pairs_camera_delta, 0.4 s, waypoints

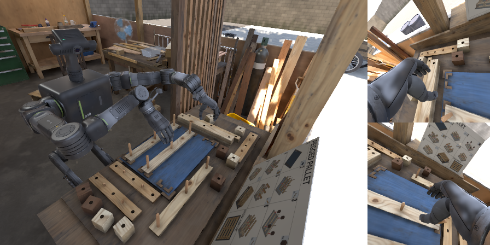R -91 60 843, 8 74 67, 76 39 -52, 62, tips 15 8 125, 21 85 126, 3 85 126, -12 86 122, -28 88 109. L 136 -25 983, -5 81 58, -100 -6 0, 60, tips 15 -9 124, 21 -84 126, 4 -84 125, -12 -85 121, -27 -87 109. Base. Camera 726, 5 -81 -58

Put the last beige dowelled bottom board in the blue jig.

R: position x=+0 y=+0 z=+0 grip=+1 thumb thumb_x=+0 thumb_y=-1 thumb_z=+0 index index_x=+0 index_y=+0 index_z=+0 middle middle_x=+0 middle_y=+0 middle_z=+0 ring ring_x=+0 ring_y=+0 ring_z=+0 little little_x=+0 little_y=+0 little_z=+0 | L: position x=+0 y=+0 z=+0 rotation rx=+0.1 ry=+0.0 rz=+0.0 grip=-1 thumb thumb_x=+0 thumb_y=+0 thumb_z=+0 index index_x=+0 index_y=+0 index_z=+0 middle middle_x=+1 middle_y=+1 middle_z=+0 ring ring_x=+0 ring_y=+0 ring_z=+0 | base forward=+0 left=+23 turn_left=-11.3
